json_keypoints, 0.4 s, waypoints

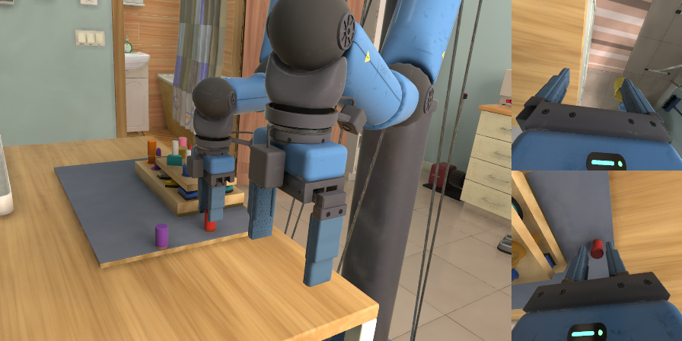R 407 12 54, -1 0 -100, 0 100 0, 34. L 505 385 185, 0 0 -100, 0 100 0, 94. Base. Camera 761 705 409, -52 -79 -32, -85 53 7
{"right": {"points": [408.1, 12.1, 174.3, 407.3, -15.3, 54.4, 407.5, 39.0, 54.3]}, "left": {"points": [504.5, 384.6, 305.3, 504.6, 441.7, 185.4, 504.7, 327.7, 185.3]}, "base": [0.0, 0.0, 0.000]}

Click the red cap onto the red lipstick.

{"right": {"points": [408.5, 11.8, 158.4, 408.0, -15.5, 38.5, 408.2, 38.8, 38.4]}, "left": {"points": [504.4, 384.4, 305.8, 504.4, 441.5, 185.9, 504.4, 327.5, 185.8]}, "base": [0.0, -0.3, -0.001]}
